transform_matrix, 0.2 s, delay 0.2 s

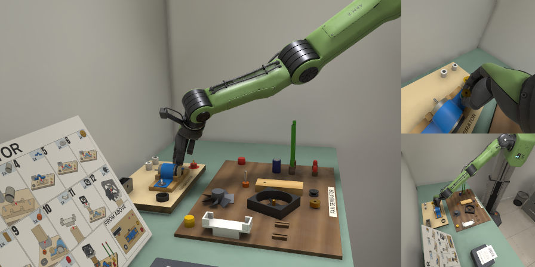R 380 -686 58, 17 -17 -97, -73 -69 -1, 17, tips 15 29 124, 24 62 126, 6 60 124, -10 43 56. Base. Camera 1095 57 428, -71 -65 -27, -67 75 -3
matrix: 0.666 -0.726 0.173 0.380 -0.706 -0.688 -0.168 -0.686 0.241 -0.010 -0.970 0.058; gripper: 0.017; thumb: 0.015 0.029 0.124; index: 0.024 0.062 0.126; middle: 0.006 0.060 0.124; ring: -0.010 0.043 0.056
base: 0.000 0.000 0.000

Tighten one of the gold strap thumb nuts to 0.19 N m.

matrix: 0.703 -0.694 0.152 0.381 -0.681 -0.720 -0.137 -0.686 0.205 -0.007 -0.979 0.058; gripper: 0.028; thumb: 0.015 0.023 0.124; index: 0.024 0.069 0.126; middle: 0.006 0.067 0.124; ring: -0.010 0.042 0.058
